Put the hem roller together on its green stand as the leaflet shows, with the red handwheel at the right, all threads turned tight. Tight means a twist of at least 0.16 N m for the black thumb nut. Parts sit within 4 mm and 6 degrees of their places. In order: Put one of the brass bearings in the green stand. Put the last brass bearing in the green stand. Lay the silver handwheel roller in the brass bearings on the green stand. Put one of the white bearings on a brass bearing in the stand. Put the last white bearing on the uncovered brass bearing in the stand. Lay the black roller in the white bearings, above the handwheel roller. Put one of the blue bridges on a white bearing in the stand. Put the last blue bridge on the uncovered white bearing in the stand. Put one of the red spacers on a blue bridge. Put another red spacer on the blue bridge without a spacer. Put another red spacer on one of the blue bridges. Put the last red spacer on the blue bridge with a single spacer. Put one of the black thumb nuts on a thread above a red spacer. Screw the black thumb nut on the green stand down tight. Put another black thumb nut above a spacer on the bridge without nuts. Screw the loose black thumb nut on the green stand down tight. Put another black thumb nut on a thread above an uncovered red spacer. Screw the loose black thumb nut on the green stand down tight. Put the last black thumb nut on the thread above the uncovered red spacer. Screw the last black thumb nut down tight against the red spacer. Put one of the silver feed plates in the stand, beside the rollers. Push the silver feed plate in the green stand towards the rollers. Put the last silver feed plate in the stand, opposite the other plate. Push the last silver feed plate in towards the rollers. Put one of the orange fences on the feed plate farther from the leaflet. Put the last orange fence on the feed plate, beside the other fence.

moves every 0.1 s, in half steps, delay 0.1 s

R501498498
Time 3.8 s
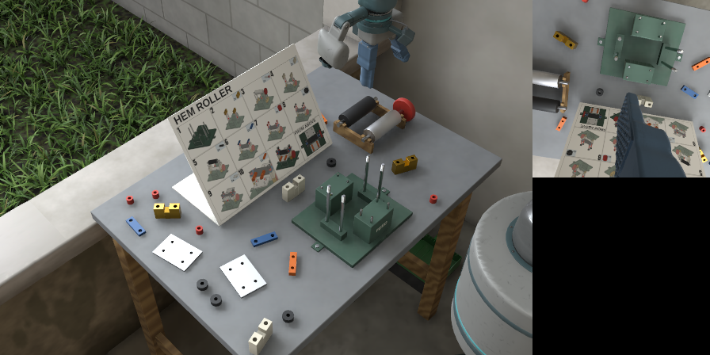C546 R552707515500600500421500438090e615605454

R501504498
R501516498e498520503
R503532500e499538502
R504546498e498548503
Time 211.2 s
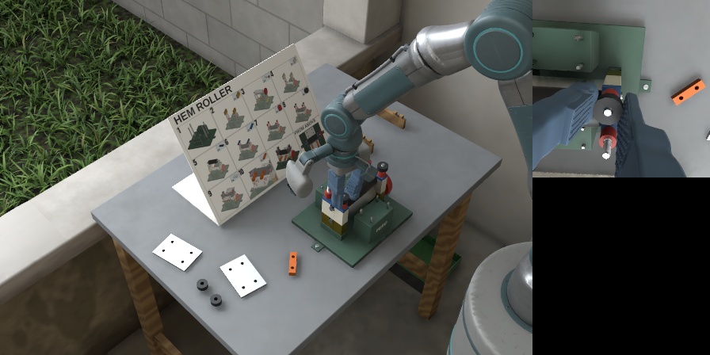C546 R537765482500600500409500459023e591632444

R504496511502622500500
R506496512502622500500
R509496510502624500500
R512496510502624499500
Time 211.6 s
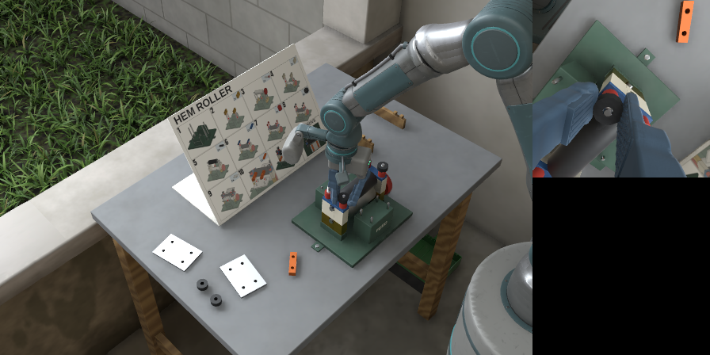C546 R537765484500600500411500545023e591633445

R514496507502624499500
R515496504501622498500
R515496500503622499500
R515496499502614498512
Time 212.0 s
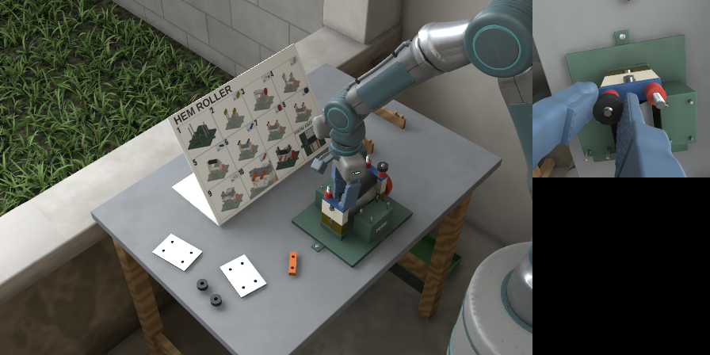C546 R539765486499600500480500598023e592632446

R512496500500574498500
R507496503500520498500
R498498505500454500500
R489498506500404500500
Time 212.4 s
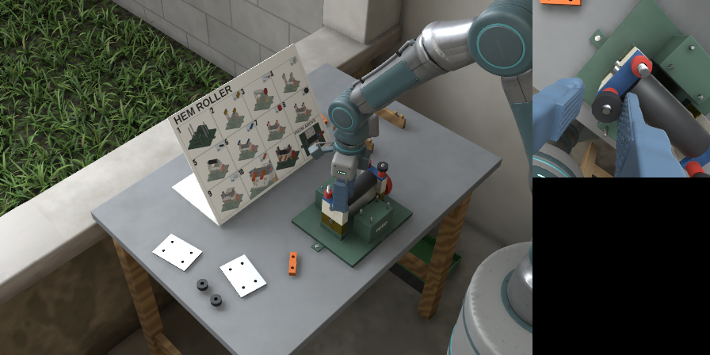C546 R541765486500600500532500595035e593632446

R486498501500380500500
R486498496500376500500
R488498491500376500500
R488498488500376500500
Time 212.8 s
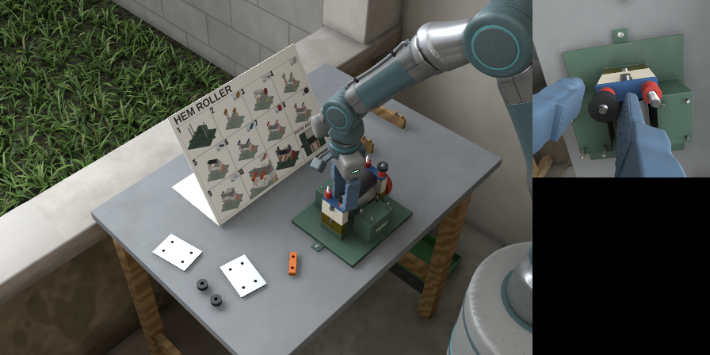C546 R538765487500600500457500590035e591633446

R491498485500378500500
R495498484500378500500
R500498482498376501500
R504496481498376500500
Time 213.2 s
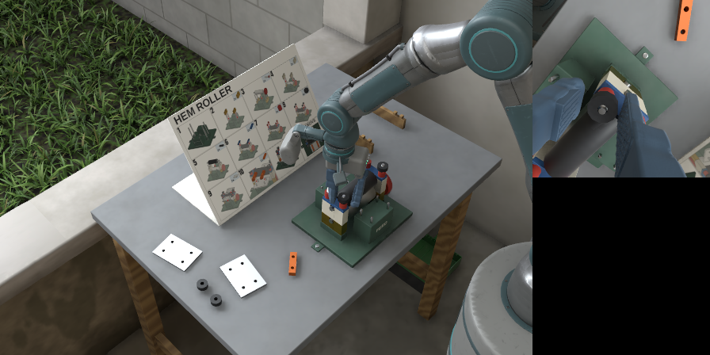C546 R536765484501600501403500523035e590633445

R508496484498378500500
R509496486500386500465
R510498493500426500500
R509498502500480500500
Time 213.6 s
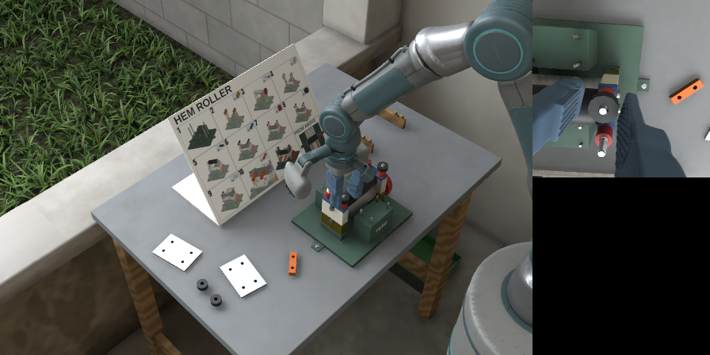C546 R536765481500600501420501440035e591632443

R502498507499546501500
R497498509500596500500
R499498512500620500500
R501498512500624500500
